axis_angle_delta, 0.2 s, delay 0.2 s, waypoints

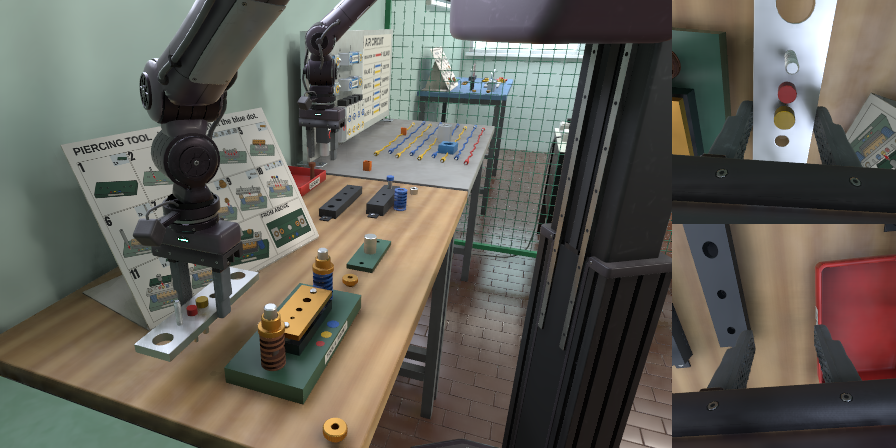R 227 -631 114, 0 0 -100, 84 -54 0, 52. L 495 -13 73, 0 0 -100, 85 -53 0, 52. Base. Camera 422 571 427, -17 -90 -39, -98 19 0

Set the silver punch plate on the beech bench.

right position: -0.1 10.2 1.0; rotation: 0.91 -0.39 -0.16 0.4
left position: 0.2 0.0 -0.2; rotation: 0.28 -0.11 0.96 0.8; gripper: 4.2
base: 0.0 0.0 0.0
